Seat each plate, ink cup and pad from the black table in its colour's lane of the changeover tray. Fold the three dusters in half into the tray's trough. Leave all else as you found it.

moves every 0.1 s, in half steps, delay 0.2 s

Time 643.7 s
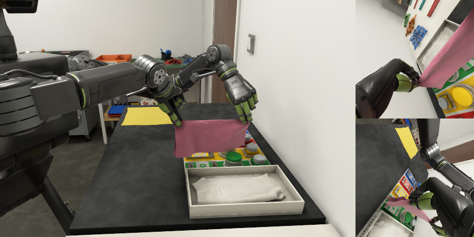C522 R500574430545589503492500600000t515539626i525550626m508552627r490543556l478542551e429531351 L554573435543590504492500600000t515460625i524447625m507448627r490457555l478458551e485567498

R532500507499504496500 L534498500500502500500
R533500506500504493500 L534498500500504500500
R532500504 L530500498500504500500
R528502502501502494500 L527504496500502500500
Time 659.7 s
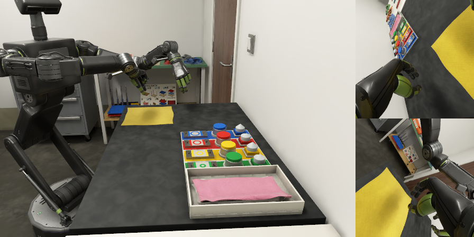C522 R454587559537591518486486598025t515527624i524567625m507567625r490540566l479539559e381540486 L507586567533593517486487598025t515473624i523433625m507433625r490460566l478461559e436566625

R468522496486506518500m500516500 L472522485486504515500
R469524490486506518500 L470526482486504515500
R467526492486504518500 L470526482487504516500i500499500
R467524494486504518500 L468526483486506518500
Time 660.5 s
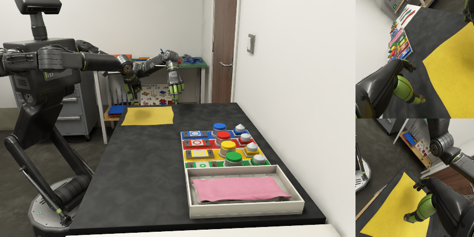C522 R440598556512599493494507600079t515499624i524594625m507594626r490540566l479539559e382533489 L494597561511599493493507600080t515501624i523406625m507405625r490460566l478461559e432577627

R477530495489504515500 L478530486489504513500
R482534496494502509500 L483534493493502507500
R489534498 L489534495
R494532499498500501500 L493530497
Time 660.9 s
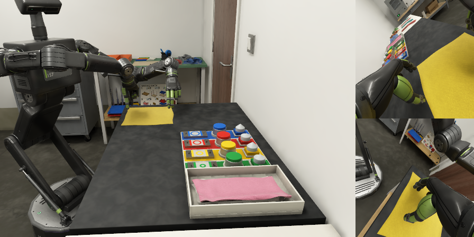C522 R435605555501599485495515599079t515499624i524594625m507594626r490540566l479539559e384534492 L489605558501599485495515599080t515501624i523406625m507405625r490460566l478461559e429581627

R497524500 L497524500
R497518500e500520500 L497518500
Re499514498 L497508500
R497500500
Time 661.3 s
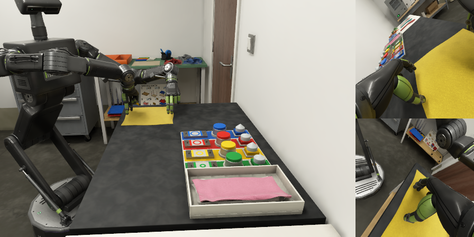C522 R435612555500599484495516599079t515499624i524594625m507594626r490540566l479539559e384538493 L489611557501599485495515599080t515501624i523406625m507405625r490460566l478461559e428584627

hold
hold
hold
hold
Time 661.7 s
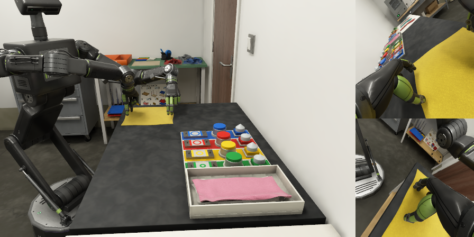C522 R435612555501599484495516599079t515499624i524594625m507594626r490540566l479539559e384539493 L489611558501599485495515599080t515501624i523406625m507405625r490460566l478461559e428584627

hold
hold
R498498497 L498496497
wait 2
R497498500
hold
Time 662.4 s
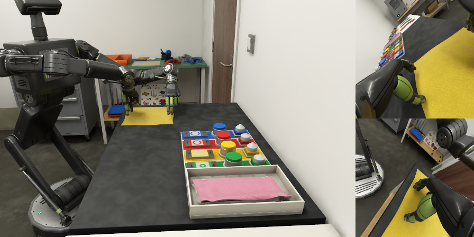C522 R435612555500599484495516599079t515499624i524594625m507594626r490540566l479539559e384539492 L489611557501599485495515599080t515501624i523406625m507405625r490460566l478461559e428584626

hold
R496502505 L495502503
R496506508 L496506508
R496506505 L497504507
R498504501 L497502502
R497502500 L496502498
R496502498 L496502498
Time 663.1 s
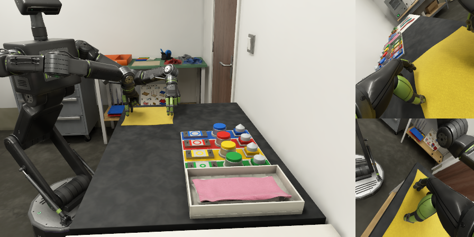C522 R435613556500599484495516599079t515499624i524594625m507594626r490540566l479539559e384539493 L489612558501599485495515599080t515501624i523406625m507405625r490460566l478461559e428585627

hold
R499500498 L497502500
R497502500
R497502500 L497502500
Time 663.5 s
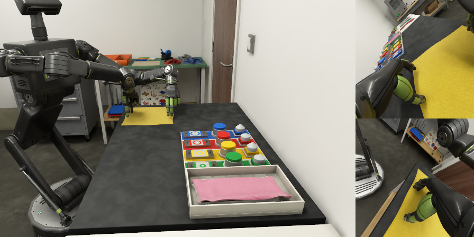C522 R435614556500599484495516599079t515499624i524594625m507594626r490540566l479539559e384540493 L489613558501599485495515599080t515501624i523406625m507405625r490460566l478461559e427585627

R496502498
Rm500501500
L499502498498502501500
R498502497m500501500 L498502497
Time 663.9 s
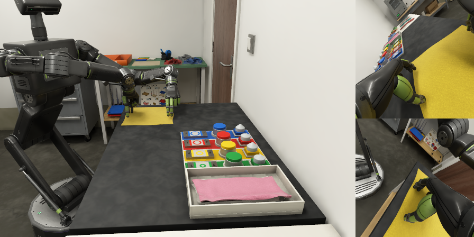C522 R435614556501599485495515599079t515499624i524594625m506594625r490540566l479539559e384540493 L489613558501599485495515599080t515501624i523406625m507405625r490460566l478461559e427585627

R497502492 L497502492
R498502487m500501500 L496502488
R498500484 L497500485
R497500482 L498500484
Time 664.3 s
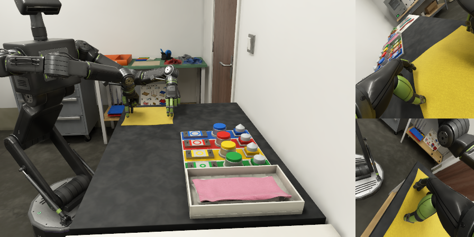C522 R435614555501599485495515599081t515499624i524595625m506596625r490540566l479539559e384541492 L489613557501599485496515599083t515503624i523406625m507405625r490460566l478461559e428585626

R497500482m500497501 L498498484t500494501
R499500481m500496501 L497498482
R499500481m500495501 L497498482t499493501
R497500482m500494501 L497498485
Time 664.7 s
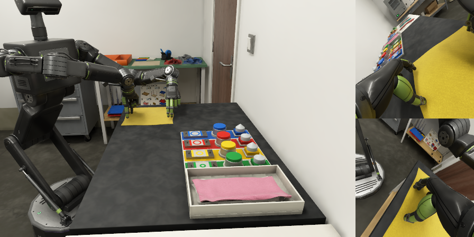C522 R435614552501599485495515599082t515499624i524595625m506598625r490540566l479539559e383541491 L489613555500599485495515599083t515504624i523406625m507405625r490460566l478461559e428584623

R497500482m500494500 L497500485t499494501
R497500482m500494500 L498498484
R497500482m500495500 L498498484t500494501
R497498485 L497498485
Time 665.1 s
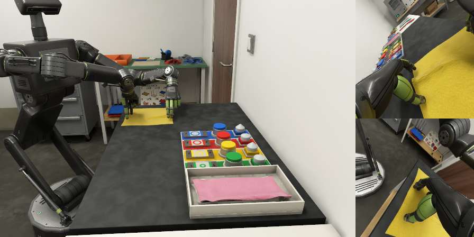C522 R435614550501599485495515599081t515499624i524594625m506596625r490540566l479539559e383541489 L489613552501599485496515599082t515502624i523406625m507405625r490460566l478461559e429584622

R499498491 L497498490
hold
hold
Rm500499500
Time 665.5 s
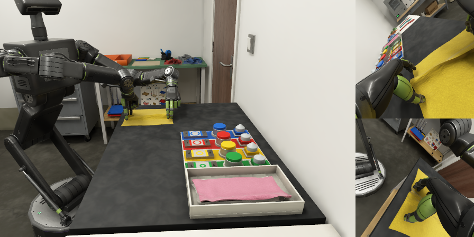C522 R435614547501599485495515599079t515499624i524594625m506593625r490540566l479539559e382541488 L489613549500599485496515599079t515499625i523406625m507405625r490460566l478461559e429583620

hold
L498500501t500498500
R498500504m500501500 L497500507
R497500510 L496500512t500499500
R496502515 L496502515
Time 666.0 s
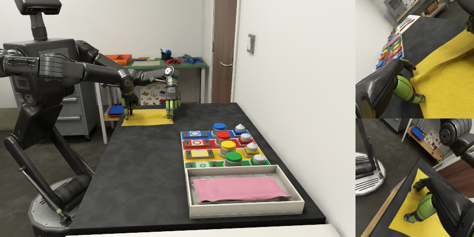C522 R435614547501599485495515599079t515499624i524594625m506592625r490540566l479539559e382541488 L489613549501599485496515599078t515498625i523406625m507405625r490460566l478461559e429583620

R497502517m500502500 L496502515t501503499
R497502517i500503500m500503500 L497502517t501506499
R496502518i500505499 L498502518t501508499
R496504518i500506499m500504500 L498504518t500509499
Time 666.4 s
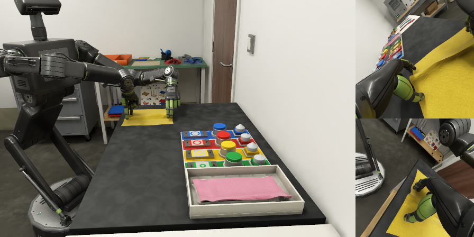C522 R435615549501599485495515599076t515499624i524590626m506591625r490540566l479539559e383541489 L489613552501599485496515599073t515494625i523406625m507405625r490460566l478461559e428584622

R496504518i500507499m500504500 L497504517t500510499
R496504518i500508499m500505500 L497504517t500511499
R497504517 L498504518t500512499
R496504512i500508499m500506500 Lt500511499
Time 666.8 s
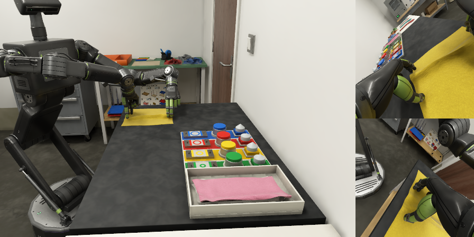C522 R435615552501599485495515599077t515499624i523591625m506592625r490540566l479539559e384541491 L488613555501599484496516599075t515496624i523406625m507405625r490460566l478461559e428585624

Ri501509499 Lt500511499
Rm500505501 Lt500510498
Rm500505501
Ri501508499
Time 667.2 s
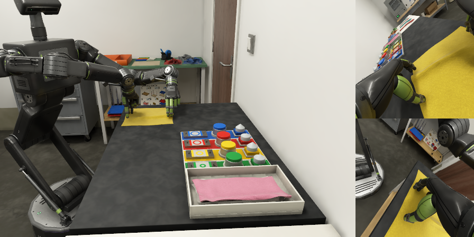C522 R435615554501599485495515599079t515499624i523593625m506594625r490540566l479539559e384541492 L488613556501599484496516599080t515500625i523406625m507405625r490460566l478461559e428585625

R498504504i500504499
Rt500506500i500494501m500497501 L497504507t500498500i500506500m500506500
R496502505t500512500i500486501m500489500 L498504511t500488500i500512500m500512500
R496498505t500512500i500485501m500488500e501508502 L498504518t500488500i500512500m500512500
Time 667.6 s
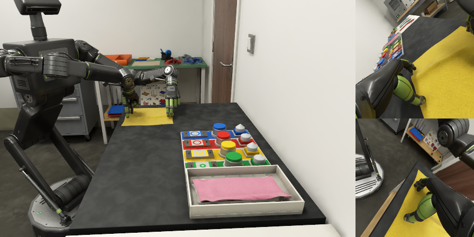C522 R435615554501599485495515599080t515500624i524599625m506592625r490540566l479539559e384541492 L488613556501599485496515599080t515501624i523407625m507406625r490460566l478461559e428585626

R498496504t500511500i500488500m500488500e500510500 L496504518t500488500i500512500m500512500
R497492502t500508500i500489500m500495500e500506500 L495500513t500490500i500505500m500505500
R495490503t500503500i500495500m500496500e502506499 L496494508t500496500i500505500m500505500
R497492502t500502500i500495500e496510498 L495488503t500497500
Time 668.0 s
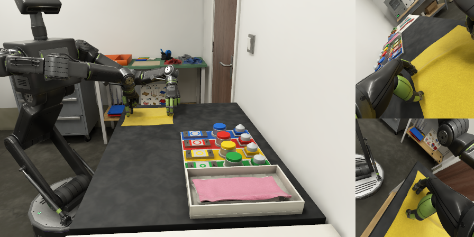C522 R435614556501599484495516599054t515513625i524584625m506579626r490540566l479539559e384542493 L488614560501599485495515599053t515488624i523420625m507420626r490460566l478461559e427585628

R497496502504500495500t500500499i500499500e496516491 L496488501502498496500t500500501i500502500
R497498502509500491500t500505499i499496499m500496499r500500499l500501499e493520483 L497492500504498492500t500495500i500503500m500504499r500500499l501500499
R494502499512500489500t500501500i500499500m500498500r500499500l501500500 L494500499509500489500t500498500i500501500m500501500r500500501l501500500
R496500501515500487500t500505500i500497500m500497499r500500499l500500499 L494498499510500486500
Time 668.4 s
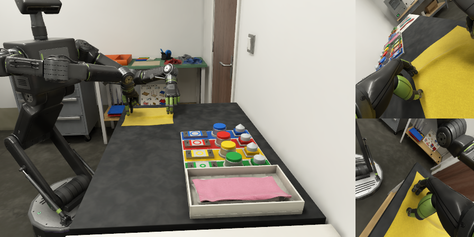C522 R435613556503599486495514599047t515516624i524579626m506577626r490540566l479539559e384543491 L488612561503599486495514599047t515485625i523423625m507423626r490460566l478461559e427585629

R496502501518498484500t500499500i500499500m500502500r500500501l500500501 L496498498510498483500i500499500r500500501
R496504501517498486500t500499500i500499500 L494502499511498485500
R497502500512500489500 L494500499507500490500
R497500500509500491500 L497498500505500494500
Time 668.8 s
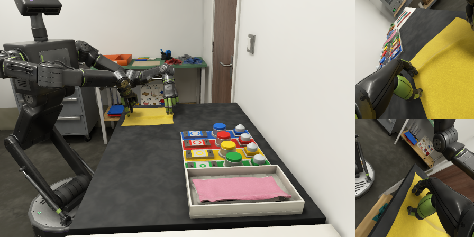C522 R434614557514599500495501600042t515518624i524576625m506576625r490540566l478539559e379549483 L488613561514599495495506600043t515482624i523424625m507424625r490460566l479461559e426587631

hold
L497498500
hold
hold
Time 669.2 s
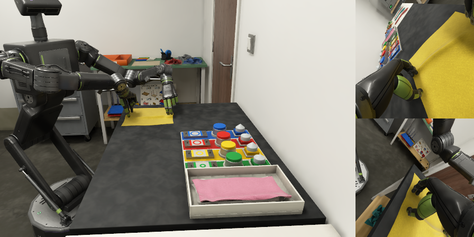C522 R435615557517598503495497600044t515517624i524576625m506576625r490540566l478539560e378551481 L488613561517599497495504600044t515482624i523424625m507424625r490460566l479461559e426587632

hold
R497500500 L498498497
R498502497 L497500492
R498504497 L495502489
R498504497 L495504489
R498504497 L496504491
R499504498 L497502495
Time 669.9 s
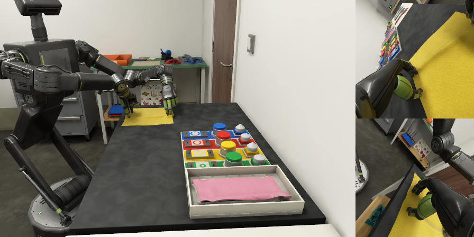C522 R435616557517598503495497600044t515517624i524576625m506576625r490540566l478539560e378551481 L488614559517599497495504600044t515482624i523424625m507424625r490460566l479461559e426587630

R499502498 L499500498
R499504498 L499502498
hold
hold
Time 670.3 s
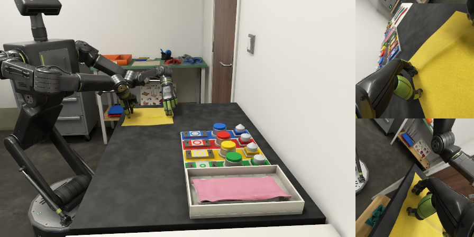C522 R435616557517598504495497600044t515517624i524576625m506576625r490540566l478539560e378552481 L488615559517599497495504600044t515483624i523424625m507424625r490460566l479461559e426588630

R499502498 L499502498
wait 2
Rt499500501
Li500499500
R499504498
Lt500498501
Rt499499500 Li501499500
R499504498
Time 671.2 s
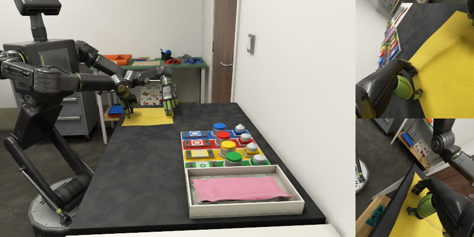C522 R435616557517598503495498600043t515518625i524576625m506576625r490540566l478539560e378551481 L488615559517599497495504600044t515483624i524424625m507424625r490460566l479461559e426587630

R499504498499500498500 L499504498502500499500t500498500
R499504498494500499500 L499504498507498500500i499500500
R499502498 L497502500507498500500t499498499i499500500
hold
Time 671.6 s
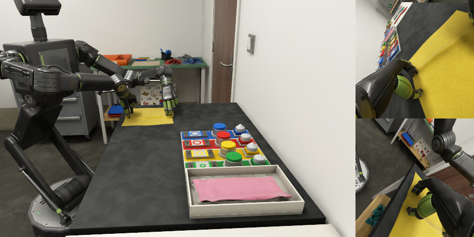C522 R435616557518598502495499600044t515517625i524576625m506576625r490540566l478539560e378551482 L488615558517599500495501600044t515482625i524423625m507424625r490460566l479461559e426587629

R499504498497500500500i499500501 L498504501t500501500
hold
R499502498
Rt501500499 L500502500
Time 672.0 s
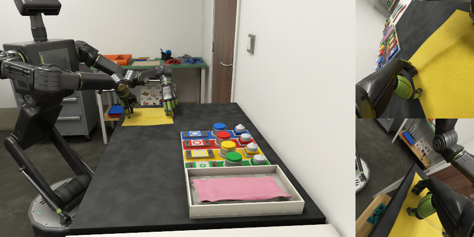C522 R435616557517598501495500600044t514517625i524576625m506576625r490540566l478539560e379550482 L488615558517599500495500600043t515482625i524424625m507424625r490460566l479461559e427587629

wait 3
R499502498i500500499
R499502498502500499500 L500502503500500500500i500499501
hold
Ri501500500
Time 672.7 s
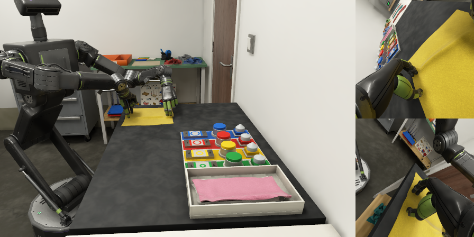C522 R435616557517598501495500600044t515517624i523576625m506576625r490540566l478539560e379550482 L488615558517599500495501600044t515483625i524424625m507424625r490460566l479461559e427587629

R499502498
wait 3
R498502497500500500500t500511500i500489500m500489500 L498504501500500500500t500488500i500512500m500512500
R498502494501500502500 L498502504t500495499i499504499m500502499r500500499
R499502491t500511500i500488500m500490500 L499502508t500496499i500506499m500504499
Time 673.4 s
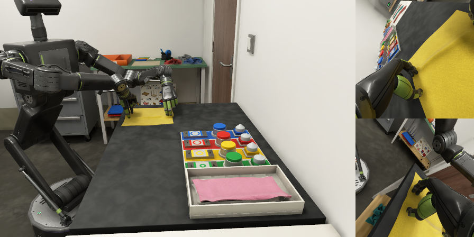C522 R435616557518598502495499600042t515519624i524576625m506575625r490540566l478539560e378551481 L488614558517599499495502600041t515481625i524425626m507426626r490460566l479461559e426587629

R497502490500500500500t500502500i499497500m500499500r500500499 L498504511t500499500i499505499m500501500
R497504490t500505499i499495499m500498499r500500497l501500498 L497502510t500494499i499508499m500505500
R497504490t500508498i499493498m500496498 L497502510t500497500i500501499m500503500
R499504488r500500497l501500497 L497502510500500500500t500496500m500504500
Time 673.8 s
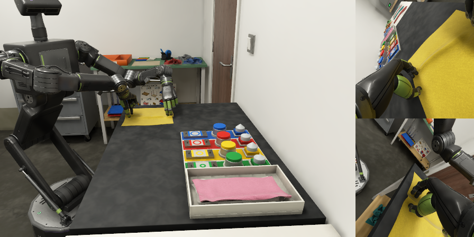C522 R435616556517598503495497600025t515528624i524571626m506566625r490540566l478539560e378551481 L488614559517599499495502600032t515476624i524427626m507430625r490460566l479461559e426587630

R499502488r500500497l501500497 L497502510t500498500i500502500m500501500
R497502490i499494499m500498500r500500497 Lt500498500m500503500
Rt500501500r500500497l500500498 L498502504t500501500i500504500m499500500
R498504497t500501500r500500497l500500498 Lt500496499i500502499m500503499
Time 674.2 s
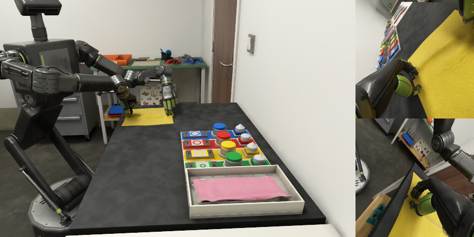C522 R435616554517598503495498600013t516536622i524566625m506562623r490540562l479539556e377552480 L488615561517599498495503600025t515471624i524427626m507434625r490460566l479461559e426588631

Rt500502500i500496499m500499500l500500498 Lt501491498i500504499m500504499r500500497l500500497
Ri500496500m500499500r500501497l500501498 Lt500499500i500503500m500501500r500500501l500501500
Rl500501498 Lt500498500i500505500m500501500r500500499l500500499
Lt500496499i499507499m500502499r500499497l500499498
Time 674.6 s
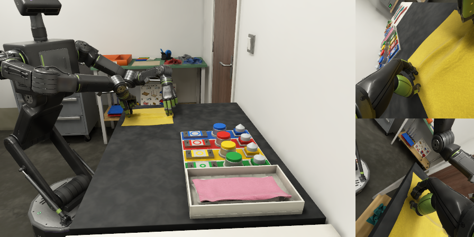C522 R435616554517598503495498600010t516537622i523564624m506560623r490540559l479540553e377552480 L488615561517599498495503600018t516466623i524427625m506438624r490460564l479461558e426588632

Rt500498501m500500501r499501499l500501499 Lt500503501i500503500m500498501r500500501l500500501
R499504496t500497501r499502500l500501500 Lt500501500i500503499m500501500r500500501
Rt500496501i500498500r500501502l500500501 Lt499505501i500501500m500498501r500500503
Rr500500503l501499503 Lt500498499i500503499m500502499r500499500l501500500
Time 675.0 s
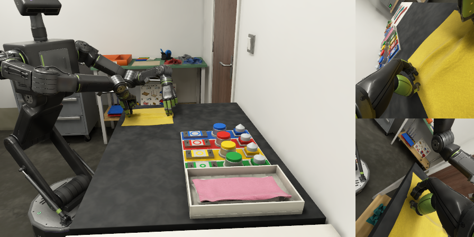C522 R435616554517598503495497600011t516536623i523564625m506560624r490542557l478541552e377552480 L488615561517599498495503600020t515467624i524429626m506437625r490460565l479461559e426588632

Rt500497501m500501501r500499504 Lt500493498i499506499m500503499r500500497l501499498
Rr500499503l501499503 L497494500t500495499i500504499m500501499r500500498l501500498
Rt500498501i500499500r500499503l500499503 L498490501t500508501i500497500m500491501r500500499l500500499
L498488501t500523503i500487501m500480502r500500502l500500502
